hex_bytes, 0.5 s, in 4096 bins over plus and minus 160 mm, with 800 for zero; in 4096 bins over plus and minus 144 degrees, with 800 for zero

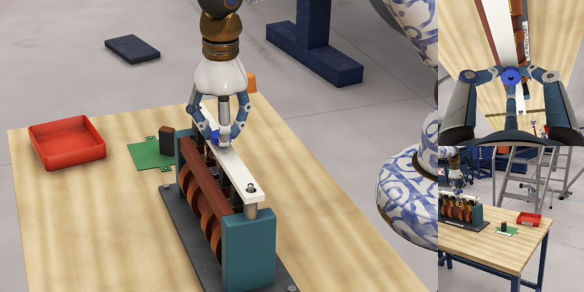R -4 608 1102, -1 100 0, 92 1 -40, 30, tips 0 -23 146, 19 12 146, -20 12 146. Camera 832, -1 50 87, 100 1 0

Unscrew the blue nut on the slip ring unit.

7FF80480680080465EBF680070C85C8FD8998786FC8BA885
